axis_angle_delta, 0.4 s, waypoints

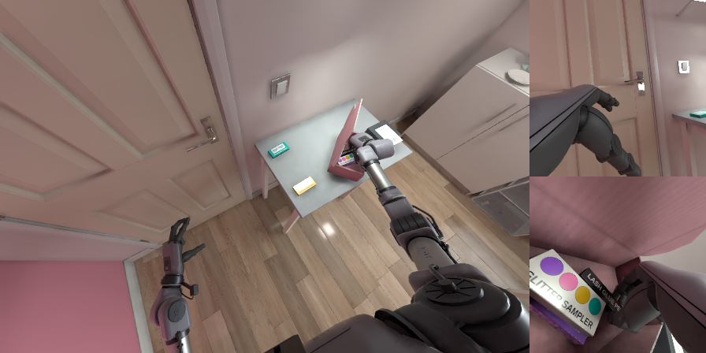R 503 -651 25, 4 -35 -94, 100 -4 6, 18, tips 15 30 124, 22 62 125, 5 62 125, -12 43 55, -28 40 50. L 401 174 113, 55 -56 -62, -79 -13 -59, 96, tips 15 12 123, 26 -105 124, 5 -106 125, -11 -40 66, -27 -38 60. Base. Camera 216 -25 783, 39 -17 -90, -41 -91 0

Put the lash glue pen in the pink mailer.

right position: 0.0 0.0 -0.5; rotation: -0.83 -0.43 -0.35 0.1; gripper: 0.3; thumb: 0.0 0.8 -0.2; index: 0.0 -0.4 -0.1; middle: 0.0 -0.4 -0.2; ring: 0.0 -0.1 0.1; little: 0.0 -0.1 0.1
left position: 0.0 0.0 0.0; thumb: 0.0 0.0 0.0; index: 0.0 0.0 0.0; middle: 0.0 0.0 0.0; ring: 0.0 0.0 0.0; little: 0.0 0.0 0.0
base: 0.0 0.1 0.0
